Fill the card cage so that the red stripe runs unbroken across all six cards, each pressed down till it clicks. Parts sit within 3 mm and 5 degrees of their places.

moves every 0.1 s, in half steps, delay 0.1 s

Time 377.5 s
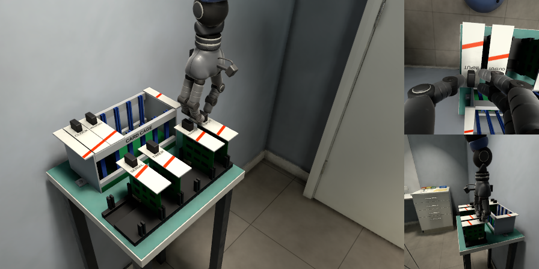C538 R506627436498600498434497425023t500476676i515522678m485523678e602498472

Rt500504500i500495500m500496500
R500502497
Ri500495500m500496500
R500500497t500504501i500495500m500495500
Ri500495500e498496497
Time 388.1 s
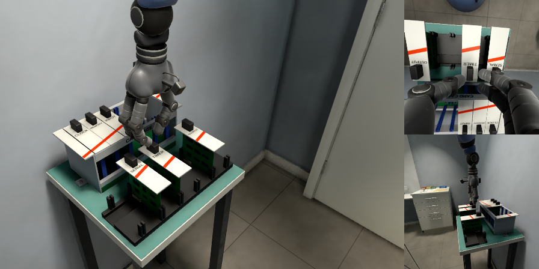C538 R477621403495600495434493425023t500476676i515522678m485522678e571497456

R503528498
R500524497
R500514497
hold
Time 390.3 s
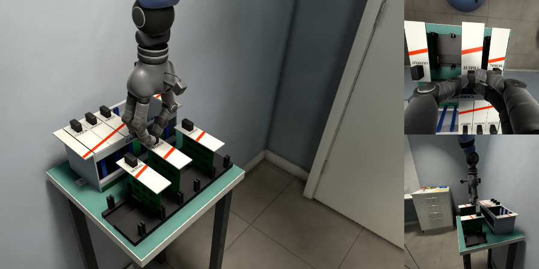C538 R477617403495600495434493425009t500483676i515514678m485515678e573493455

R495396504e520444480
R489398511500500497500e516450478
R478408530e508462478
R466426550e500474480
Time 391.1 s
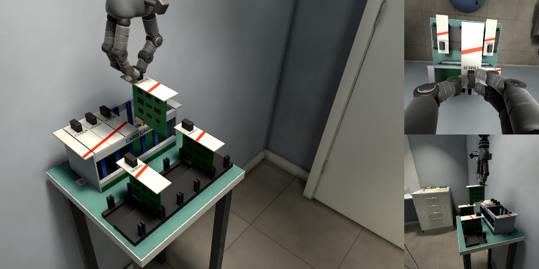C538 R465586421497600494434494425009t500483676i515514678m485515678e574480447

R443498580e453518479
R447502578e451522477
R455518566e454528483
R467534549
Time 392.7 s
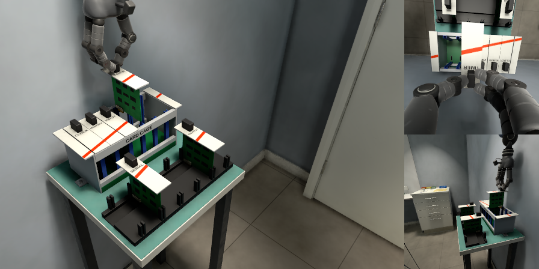C538 R449599444499600494433495426009t500483676i515514678m485515678e560490443

R500508497
R500508497
R500504497
hold
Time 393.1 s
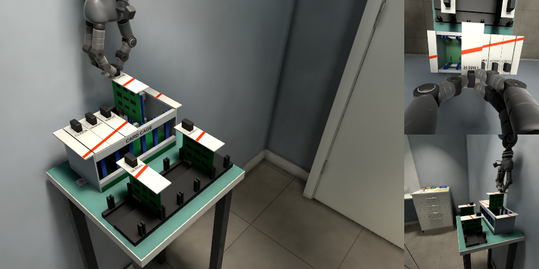C538 R449601444499600494433495426009t500483676i515514678m485515678e560491444

hold
R502496496
hold
Ri500482492
R500502497
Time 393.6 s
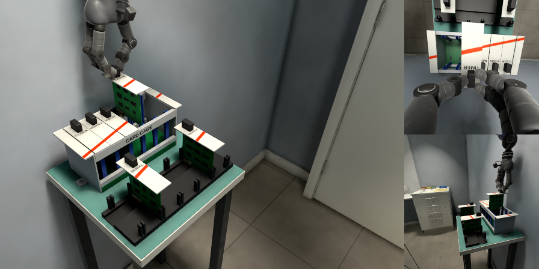C538 R449601444499600494433495426009t500483676i515514678m485515678e560491444

R500512497
R500528497
R500544497e487528506
R500554497e486534508
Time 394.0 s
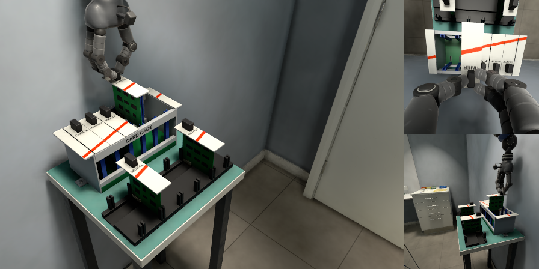C538 R449606444499600494433495426009t500483676i515514678m485515678e559495445

R500558497e486540511
R500558497e486542511
R500554497e486538508
R503544498
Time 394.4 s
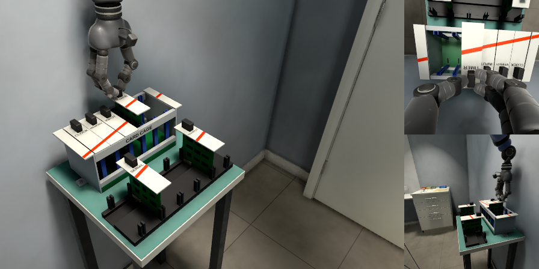C538 R449619444499600494433495426009t500483676i515514678m485515678e557502447

R502530496
R500520497
R500516497
R500520497
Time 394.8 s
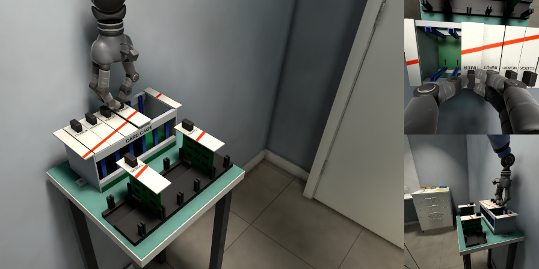C538 R449626444499600494433495426009t500483676i515514678m485515678e556505449

R502526499
R502526499
hold
hold
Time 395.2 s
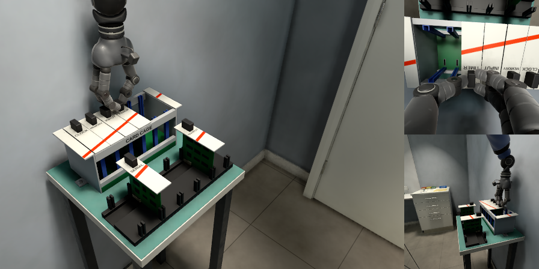C538 R449627444498600494433495426008t500483676i515514678m485515677e556506449

R500506497
R502496499
R502494499
hold
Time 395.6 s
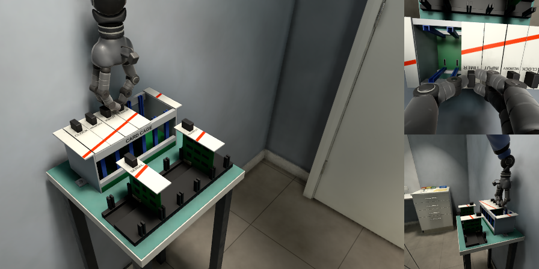C538 R449627444499600494433495426009t500483676i515514678m485515678e556506449

hold
Rt500511496i500491497m500492497
R502498499t500500499i500499500m500499500
Rt500499500i500501500m500501500
Rt500497500i500502500m500502500
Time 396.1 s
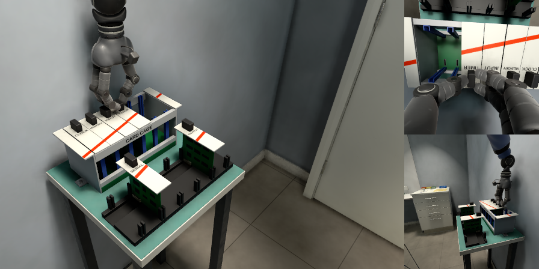C538 R449627444499600494433495426011t500482676i515516679m485516678e556506449

Rt500497500i500503500m500503500
hold
R502494496t500498500i500504499m500503500
R502480496t500498500i500506499m500503500
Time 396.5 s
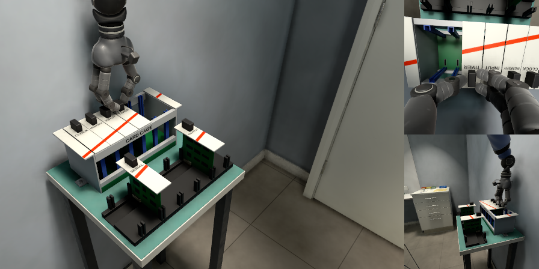C538 R449627444499600494433495426017t500479676i515518679m485519678e556506449

R503464495t500498500i500504499m500503500
R520448487i500502500e517470499
R542444479e537464512
R569460471501500502500t500499500e559470530
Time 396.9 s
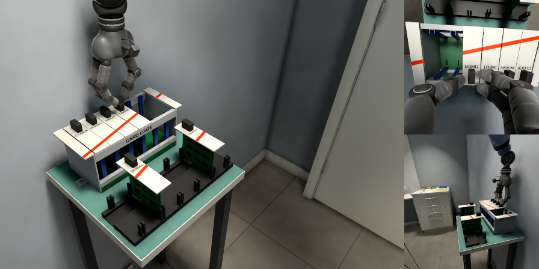C538 R452619443499600494433495426023t500477676i515523678m485522678e562499450

R588484464e572482543
R599498461501500502500e576490545
R598500459e576492542
R595500459498498501500e574496539
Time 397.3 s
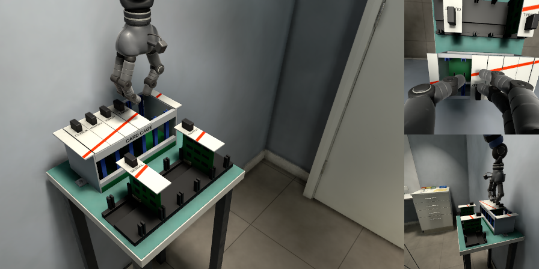C538 R471616436497600496433495426024t500476676i515523678m485522678e579495460

R595498459498498501500e571496536
R593504460e566502532
R582508466500498500500e557504527
R554518478e530514519
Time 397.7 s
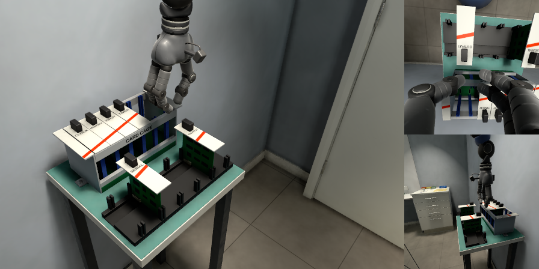C538 R491617428495600496434493425024t500476676i515523678m485522678e594493466

R527524486
R508520494
hold
R500496497
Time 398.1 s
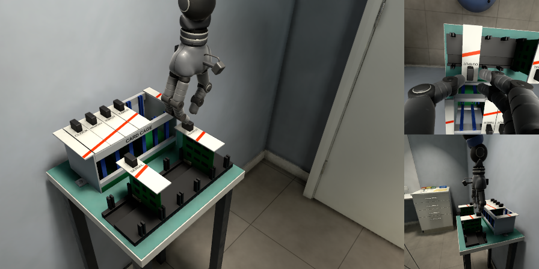C538 R496621426495600496434494425024t500476676i515523678m485522678e595496468

hold
hold
hold
R502510496
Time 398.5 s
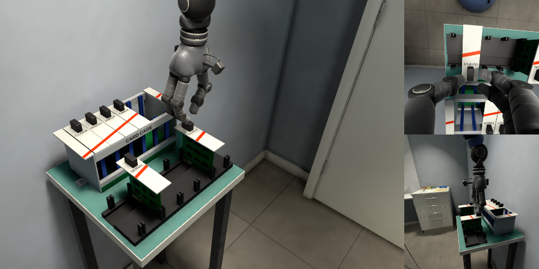C538 R497621426495600495434493425024t500476676i515523678m485522678e595496468

R502522496
R502528496
R500524497
R500514497
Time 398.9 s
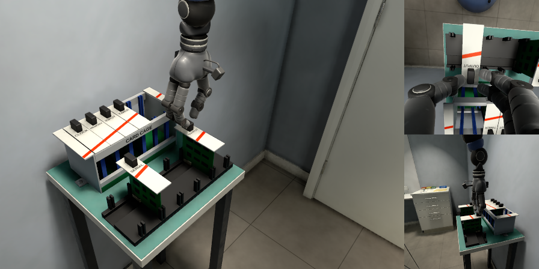C538 R497626426496600495434494425024t500476676i515523678m485522678e594499469

hold
hold
hold
R500500497t500504500i500496500m500495500
R500502497
